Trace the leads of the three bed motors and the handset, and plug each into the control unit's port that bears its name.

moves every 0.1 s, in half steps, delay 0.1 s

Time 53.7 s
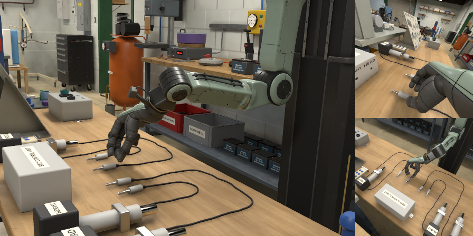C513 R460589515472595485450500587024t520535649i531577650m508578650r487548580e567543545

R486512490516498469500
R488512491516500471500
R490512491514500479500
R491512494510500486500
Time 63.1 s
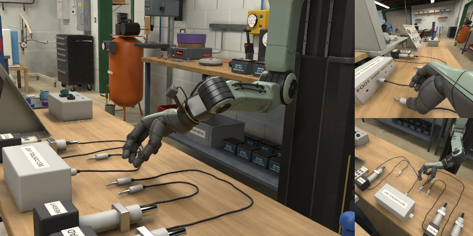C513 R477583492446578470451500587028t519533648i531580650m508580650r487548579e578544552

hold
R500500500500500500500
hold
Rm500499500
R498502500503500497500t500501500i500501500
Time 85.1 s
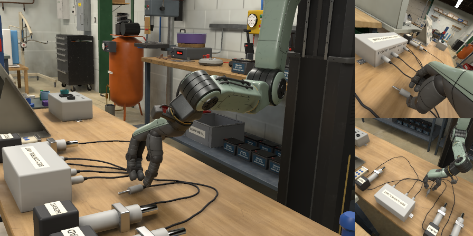C513 R481590477489599491438500579024t519534648i531578650m508577650r487548580e560540529

R493514494509500488500t500503500i500498500m500497500
R495518497506500491500t500505500i500495500m500495500
R496518499504500493500m500495500
R496510499t500504500i500495500m500494500
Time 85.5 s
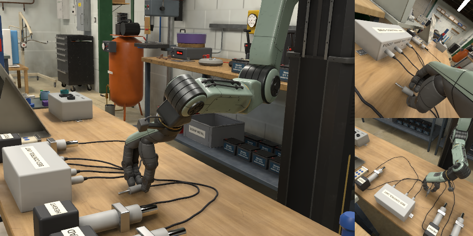C513 R480594477498600499438500579017t520538648i531575650m508574650r487548580e556538524

R498502501t500504500i500499500m500495500
Rt500499500i500501500m500495500
R500504502m500494500
R500504502t501509498i499495499m500497498r500500499
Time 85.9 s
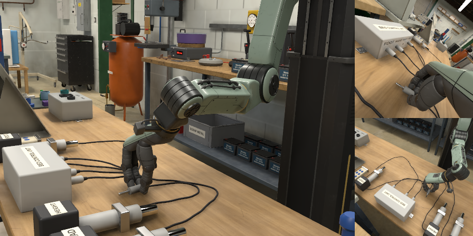C513 R479594477499600499438500579014t519538649i531573650m508568650r487548580e555538524

Rt502520494i498490497m499494496r500500496
Rt503529489i498486495m499490494
Rt503527490r500500496
Rr500500497
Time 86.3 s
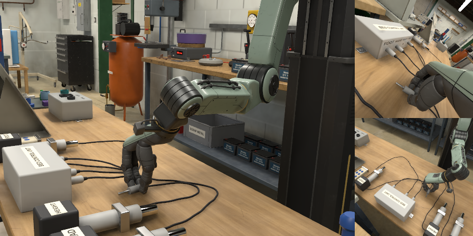C513 R479594477499600499438501579009t519541648i531571650m508568649r487548576e555538524

Rr500500497
R500498502500498502500m499488495r500500497
R497490503496500507500r500501497
R497476505493500513500
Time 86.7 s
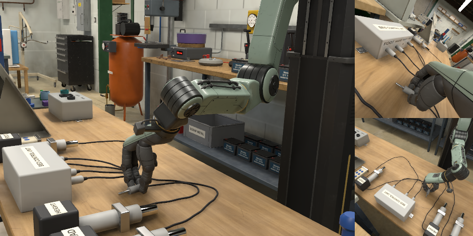C513 R479594477498600498438500578009t519541648i531571650m509568650r487549572e556538525

R494462507487500517500i497487496m498488494r500501497
R491456510483502520500
R486460515482502522500
R474466522485504519500i498486495r500501498
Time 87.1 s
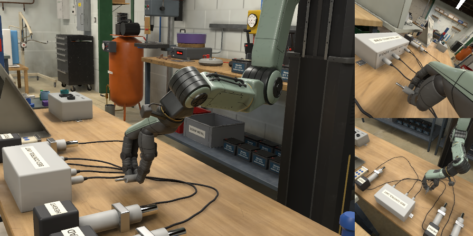C513 R477586478484598488439500579009t519541648i530571650m507567650r487550569e562541532

R453470532494508509500
R430478540502512499500
R416492547506512491500
R411504550507512487500
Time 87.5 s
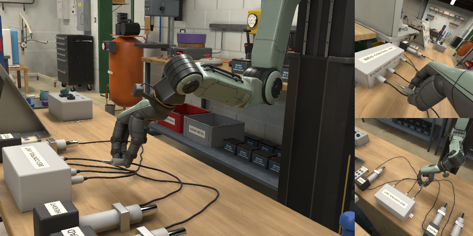C513 R465580486479597486444500583009t519541648i530571650m507567650r487551567e555539531

R416510547509514488500
R428514540509512488500
R450518529510506486500
R467520517510500484500
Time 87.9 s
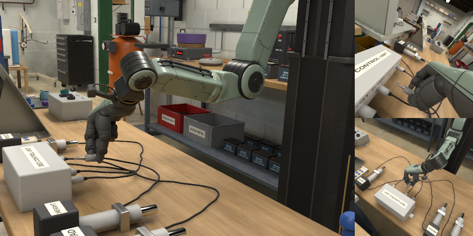C513 R448583496489599493451501587009t519541648i530571650m507567650r487551567e541534525

R479518509510500486500
R486514507507500489500
R493508502
hold
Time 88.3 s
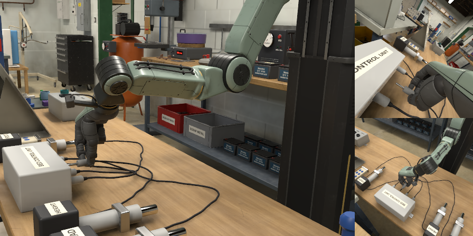C513 R444587498499600499451501587009t519541648i530571650m507567650r487551567e535530523

hold
hold
hold
R491498496500500502500
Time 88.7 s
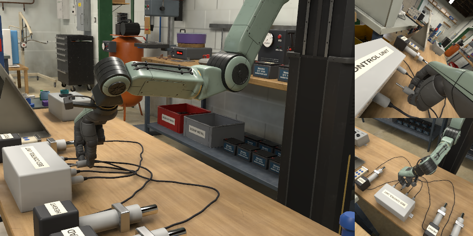C513 R444587498499600499451500587009t519541648i530571650m507567650r487551567e535530523

R482498491
R480498489
R482500489
R480498489
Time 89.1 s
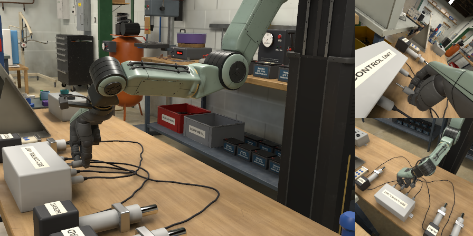C513 R441587496498600499451500587009t519541648i530571650m507567650r487551567e531528520

R482498489
R484498490
R486498490500502500500
R486498490
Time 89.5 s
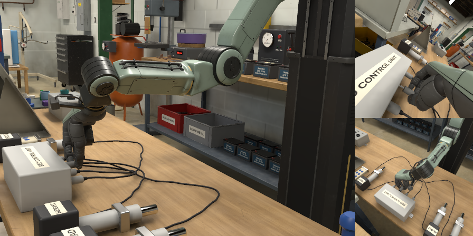C513 R437586494498600499451500587009t519541648i530571650m507567650r487551567e528526518

R488498491500502500500
R489498493
R493500494500500500500
R497500497
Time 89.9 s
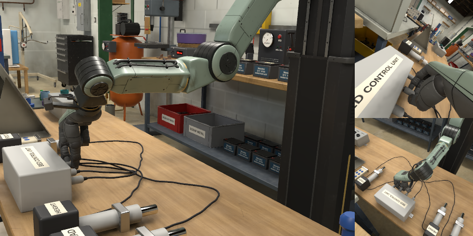C513 R435586493499600499453500588009t518541648i530571650m507568650r487551567e525523516

hold
R497498497
R489498493500500500500
R483498487500502498500
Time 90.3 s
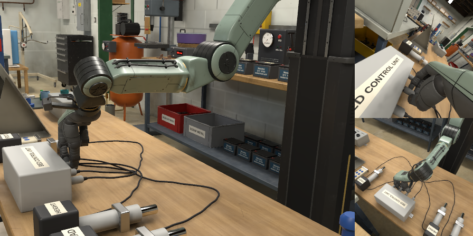C513 R435586493499600499453500588009t518541648i530571650m507568650r487551567e524522516

R477498484
R474496481500500502500
R478496482
hold
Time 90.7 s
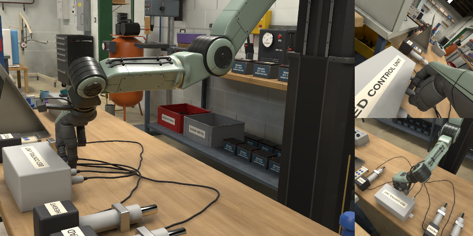C513 R433586491500600500454500589009t516541648i530571650m507568650r487551567e521518513

hold
hold
R497498497
R500500500r500501500
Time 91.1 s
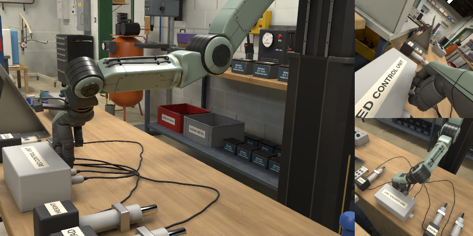C513 R432586491500600500454500589009t517541648i530571650m507568650r487551567e521519513

R500500500t504518494i499492497m500493496r500500503
Rt503503499i500501499m501504499r500499506
Rt502493501i500508500m501511500r500500508
Rt502491501i500508500m501511500r500497508
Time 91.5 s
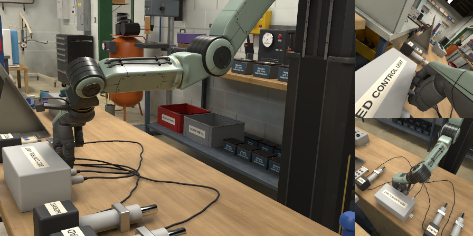C513 R432586491499600500453500589012t518541648i530573650m508570649r487550572e522519514

Rt502490501i500507501m501509501r500499506
Rt501496500i500503500m500503500r500499504
Rt500499500r500500502
Ri500499500m500499500
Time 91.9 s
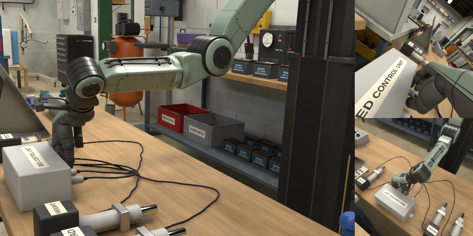C513 R432586491499600500453500588029t520532649i530580650m508580650r487549579e521519514

hold
R500498500
R505486503497500503500
R511472507494500509500t500499500i500501500m500501500
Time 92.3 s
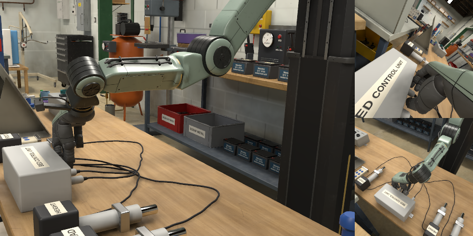C513 R432586491499600500453500588028t520532649i530579650m508580650r487548580e522519514

R518464511492498515500t500496500i500505500m500505500
R523460514491498518500t500492500i500508500m500508500
R527460517489498520500t500491500i500510500m500510500
R533466518488498522500
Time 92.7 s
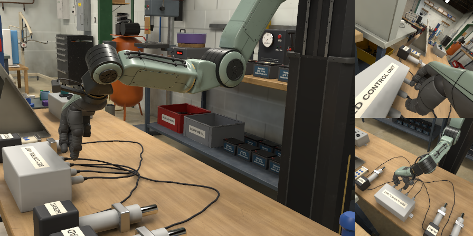C513 R436576494485599492452500588043t519525649i530587650m508588650r487548580e534530522

R538470522485498525500m500503500
R543472527485498527500
R546472530484498529500
R550474531482498531500
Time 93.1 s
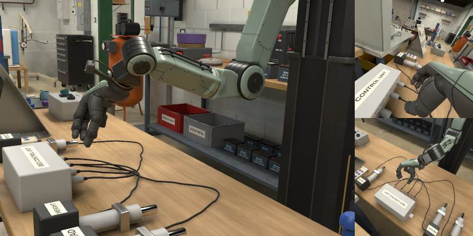C513 R443570498469593482451500587050t519522649i530591650m508591650r487548580e546537530

R550474531482498533500
R549474529482498531500
R545476526484498529500
R534482521488498522500
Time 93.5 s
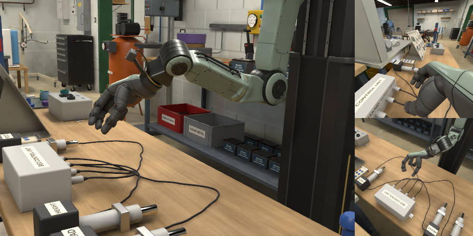C513 R454563505447579469449500586050t519522649i530591650m508591650r487548580e571544547

R523490514490498516500
R511496507
hold
R500500500
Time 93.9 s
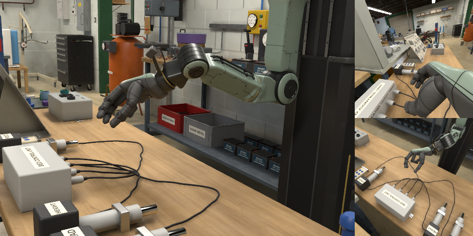C513 R457561507442573465448500586050t519522649i530591650m508591650r487548580e577544551

hold
hold
hold
hold
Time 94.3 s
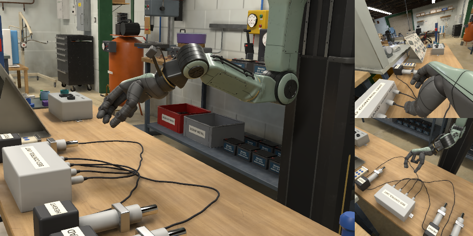C513 R457561507442573465448500586050t519522649i530591650m508591650r487548580e577544551

hold
hold
hold
hold
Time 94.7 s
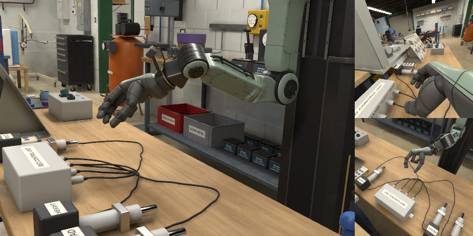C513 R457561507442573465448500586050t519522649i530591650m508591650r487548580e577544551

hold
hold
hold
hold
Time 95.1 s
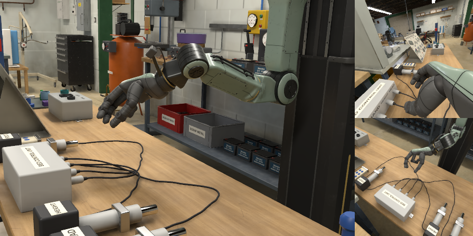C513 R457561507442573465448500586050t519522649i530591650m508591650r487548580e577544551

done
